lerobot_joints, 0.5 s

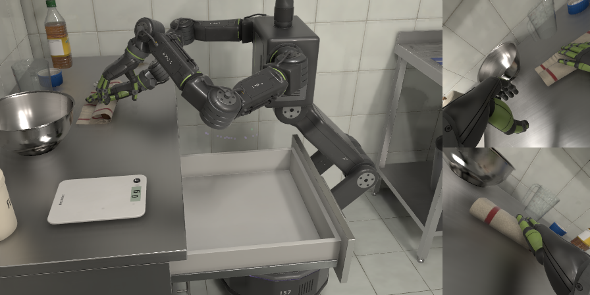R joints 89 13 -100 89 -149 73 -85, 606 24 885, 34 6 -94, 94 -6 33, 28, tips 56 105 72, 27 143 97, 4 153 102, -18 145 98, -40 118 90. L joints 85 45 -56 97 62 -96 42, 553 233 1039, -1 0 -100, -100 1 1, 62, tips 15 -8 125, 21 -85 125, 4 -85 125, -13 -85 122, -28 -87 109. Torso joints 333. Base. Camera 379 1450 1572, -9 -86 -51, -99 10 -1
{"right_j1.pos": 89.1, "right_j2.pos": 13.1, "right_j3.pos": -99.6, "right_j4.pos": 89.2, "right_j5.pos": -148.8, "right_j6.pos": 72.5, "right_j7.pos": -84.6, "right_grip.pos": 29, "right_thumb_x.pos": 56.5, "right_thumb_y.pos": 104.8, "right_thumb_z.pos": 72.3, "right_index_x.pos": 26.6, "right_index_y.pos": 142.7, "right_index_z.pos": 97.2, "right_middle_x.pos": 4.5, "right_middle_y.pos": 153.1, "right_middle_z.pos": 102.1, "right_ring_x.pos": -17.8, "right_ring_y.pos": 145.0, "right_ring_z.pos": 97.6, "right_little_x.pos": -39.6, "right_little_y.pos": 118.0, "right_little_z.pos": 90.1, "left_j1.pos": 85.3, "left_j2.pos": 44.7, "left_j3.pos": -55.7, "left_j4.pos": 97.0, "left_j5.pos": 62.4, "left_j6.pos": -95.5, "left_j7.pos": 41.6, "left_grip.pos": 65, "left_thumb_x.pos": 14.9, "left_thumb_y.pos": -8.1, "left_thumb_z.pos": 124.6, "left_index_x.pos": 21.1, "left_index_y.pos": -85.3, "left_index_z.pos": 125.2, "left_middle_x.pos": 4.2, "left_middle_y.pos": -85.4, "left_middle_z.pos": 125.4, "left_ring_x.pos": -12.7, "left_ring_y.pos": -85.3, "left_ring_z.pos": 121.7, "left_little_x.pos": -27.6, "left_little_y.pos": -87.5, "left_little_z.pos": 109.1, "t1.pos": 333.4, "forward.pos": 0.0, "left.pos": 0.0, "turn_left.pos": 0.0}

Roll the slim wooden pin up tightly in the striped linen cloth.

{"right_j1.pos": 88.0, "right_j2.pos": 8.5, "right_j3.pos": -99.7, "right_j4.pos": 72.2, "right_j5.pos": -145.4, "right_j6.pos": 62.5, "right_j7.pos": -92.3, "right_grip.pos": 32, "right_thumb_x.pos": 55.1, "right_thumb_y.pos": 102.3, "right_thumb_z.pos": 77.7, "right_index_x.pos": 26.6, "right_index_y.pos": 142.9, "right_index_z.pos": 96.8, "right_middle_x.pos": 4.6, "right_middle_y.pos": 153.6, "right_middle_z.pos": 101.5, "right_ring_x.pos": -17.8, "right_ring_y.pos": 144.8, "right_ring_z.pos": 98.0, "right_little_x.pos": -39.5, "right_little_y.pos": 121.7, "right_little_z.pos": 86.2, "left_j1.pos": 85.4, "left_j2.pos": 44.5, "left_j3.pos": -55.7, "left_j4.pos": 96.7, "left_j5.pos": 62.4, "left_j6.pos": -95.5, "left_j7.pos": 41.4, "left_grip.pos": 64, "left_thumb_x.pos": 15.0, "left_thumb_y.pos": -8.2, "left_thumb_z.pos": 124.6, "left_index_x.pos": 21.0, "left_index_y.pos": -84.9, "left_index_z.pos": 125.8, "left_middle_x.pos": 4.3, "left_middle_y.pos": -85.5, "left_middle_z.pos": 124.8, "left_ring_x.pos": -12.7, "left_ring_y.pos": -85.5, "left_ring_z.pos": 121.8, "left_little_x.pos": -27.6, "left_little_y.pos": -87.7, "left_little_z.pos": 109.0, "t1.pos": 333.2, "forward.pos": 0.0, "left.pos": 0.0, "turn_left.pos": 0.0}
